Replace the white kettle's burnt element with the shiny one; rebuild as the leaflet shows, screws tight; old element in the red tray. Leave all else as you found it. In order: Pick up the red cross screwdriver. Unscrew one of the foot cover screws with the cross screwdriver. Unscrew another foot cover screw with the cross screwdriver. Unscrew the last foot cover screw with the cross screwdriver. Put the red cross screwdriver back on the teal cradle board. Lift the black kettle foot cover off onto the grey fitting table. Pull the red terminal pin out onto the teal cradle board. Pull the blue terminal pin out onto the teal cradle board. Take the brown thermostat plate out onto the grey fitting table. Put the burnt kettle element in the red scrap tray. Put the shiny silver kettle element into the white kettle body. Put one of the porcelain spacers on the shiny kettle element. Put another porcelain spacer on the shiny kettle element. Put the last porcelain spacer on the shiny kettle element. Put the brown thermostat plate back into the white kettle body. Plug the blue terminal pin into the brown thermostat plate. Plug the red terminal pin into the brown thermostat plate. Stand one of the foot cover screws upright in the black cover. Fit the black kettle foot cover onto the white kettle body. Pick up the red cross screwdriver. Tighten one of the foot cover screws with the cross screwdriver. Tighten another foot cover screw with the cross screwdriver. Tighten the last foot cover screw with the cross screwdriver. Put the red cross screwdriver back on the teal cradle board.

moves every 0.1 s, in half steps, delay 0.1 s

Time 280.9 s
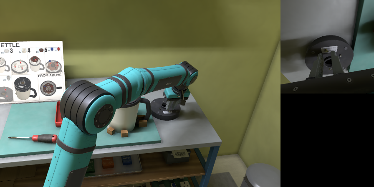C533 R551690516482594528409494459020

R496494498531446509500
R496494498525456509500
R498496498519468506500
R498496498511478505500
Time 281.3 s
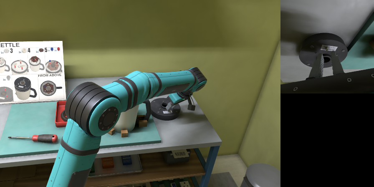C533 R551690516468588535425499434020

hold
hold
R498498496502500500500
hold
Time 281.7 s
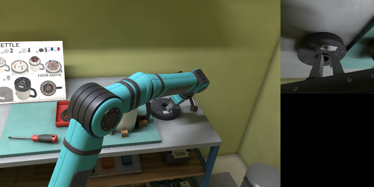C533 R551690516465587536428500430020

hold
R500496498
R500496498502500502500
R500498498504500504500
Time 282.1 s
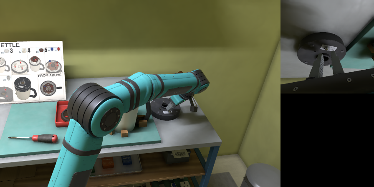C533 R551690516465586537428501431020

R500498498509500509500
R498498498516500516500
R498500496524502523500
R501500494529502527500
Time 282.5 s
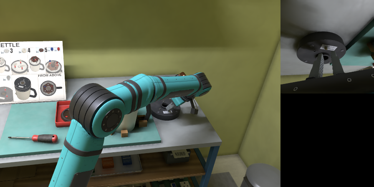C533 R551690516460582542428500431020

R500500496533502532500
R502500496533502532500
R502500496533500530500
R503498494529500527500
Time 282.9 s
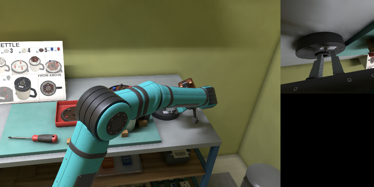C533 R551691516447564556427500431020

R503500494524500523500
R500504496518500516500
R500508496511500511500
R500510498
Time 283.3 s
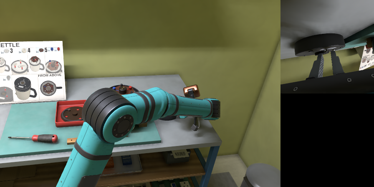C533 R551692515440549564427500432020

R498508498502500502500
R498504498
hold
hold
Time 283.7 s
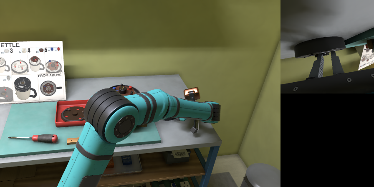C533 R551693515440547564427500432020

hold
R498498500
hold
R498498498500500500497
hold
R500498498502500500497
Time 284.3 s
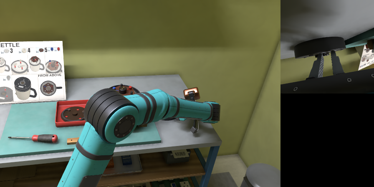C533 R551693515440547564427500432017

hold
R500498498500500500497
hold
R498498498500500500497
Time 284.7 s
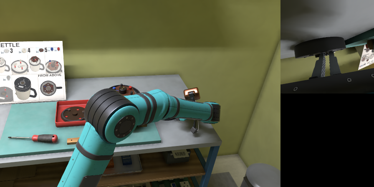C533 R551693515440547564427500432011

hold
R498496498500500500497
R500490498
R500484498
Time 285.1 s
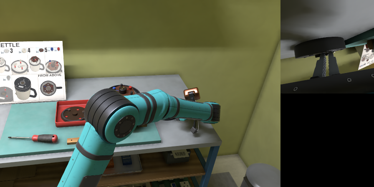C533 R551693515439547564427500432008

R500478498
R498480498
R498484498
hold
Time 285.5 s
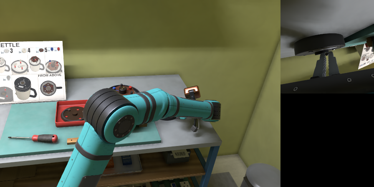C533 R551691515440547564427500432008

hold
hold
R500496498498504498500
R502496500492510495500
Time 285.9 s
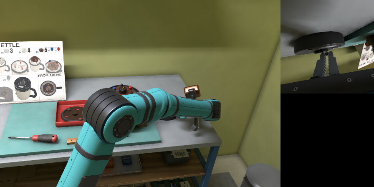C533 R551690515440547564427500432008

R504494502485522492500
R503494506477532489500
R505494507471540487500
R505492507467544484500
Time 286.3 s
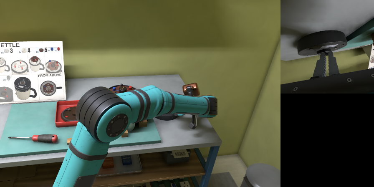C533 R552690516451556567419497442008

R507492507466548484500
R507490507464548484500
R509490507463548486500
R510490505461548488500
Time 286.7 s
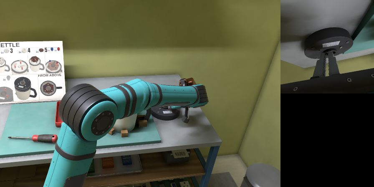C533 R553689518474573563406495467008

R510494505461548490500
R508494505461548492500
R508496505460548496500
R508496503460548500500
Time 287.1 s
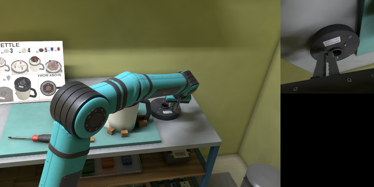C533 R554689519496589546400495500008

R508498503461548504500
R508498503461550506500
R508498505463550508500
R508498503463550510500
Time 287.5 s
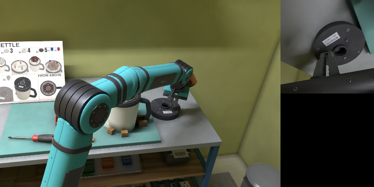C533 R556689520503596527404495526008

R508500503466550512500
R508500503468550515500
R508500503470552517500
R506500503474552519500
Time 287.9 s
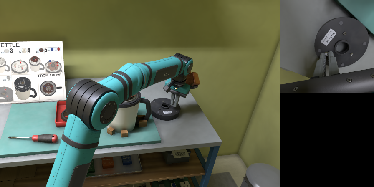C533 R557689521500600507416496555008

R506500503476554519500
R506500503478552522500
R506500505480550520500
R506500505484548520500
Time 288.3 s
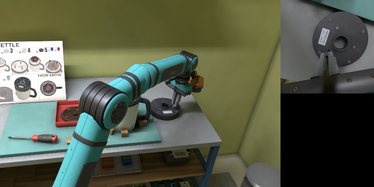C533 R558690522486599493441497581008

R504500502486542517500
R504500500489534513500
R502500500493522509500
R500498500495514506500
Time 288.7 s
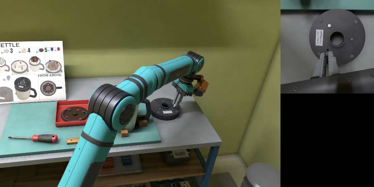C533 R559690523476597491461499592008

R500498500498508504500
hold
hold
hold
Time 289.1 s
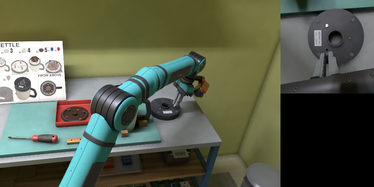C533 R559691523475596490464500593008

hold
R496500496502500498500
R492504495503500494500
R490506495503500492500
R490508495
R494508495502500496500
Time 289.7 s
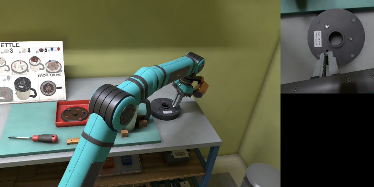C533 R558691523477597491464500593008

R498508498
R498504498
R500504498
hold
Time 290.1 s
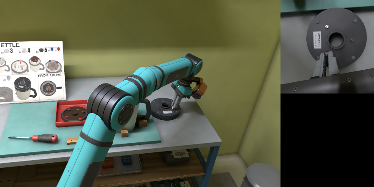C533 R558693523478597492464500593008

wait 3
R498496498
R498498498
R498500498
R498502498
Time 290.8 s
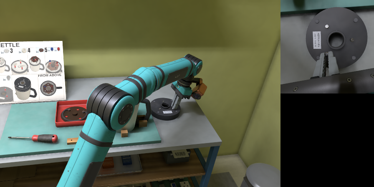C533 R558694523478597492464500593008

R498502498
hold
hold
hold
R500496498500500500507
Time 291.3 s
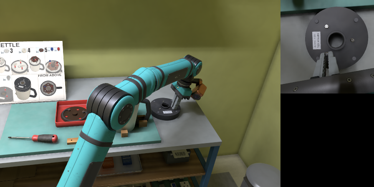C533 R557695523478597492464500593008

hold
hold
hold
hold
R500484496
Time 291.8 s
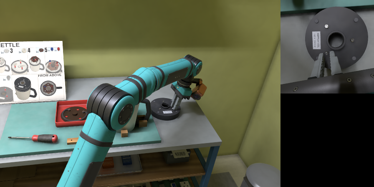C533 R558695523478597492464500593015

R498470496
R498446496500498498500
R498434498500492498540
R494440499502472496540
